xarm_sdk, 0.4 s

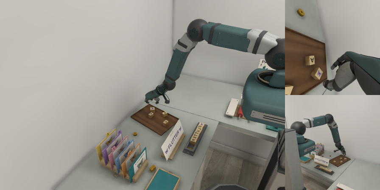R 676 -114 80, 17 -42 -89, 93 37 0, 25, tips 16 19 124, 15 75 125, 6 43 74. Camera 146 840 847, 45 -71 -54, -86 -50 -6
arm.set_servo_cartesian([675.9, -114.4, 79.7, -179.8, 27.1, 111.8])
arm.set_gripper_position(220)
arm.move_thumb(15.6, 19.2, 124.2)
arm.move_index(15.2, 75.1, 125.5)
arm.move_middle(6.0, 43.0, 73.5)

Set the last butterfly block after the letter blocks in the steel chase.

arm.set_servo_cartesian([676.2, -113.4, 74.6, -180.1, 27.2, 111.6])
arm.move_thumb(15.7, 19.3, 124.2)
arm.move_index(15.2, 75.8, 125.4)
arm.move_middle(5.8, 43.3, 73.4)
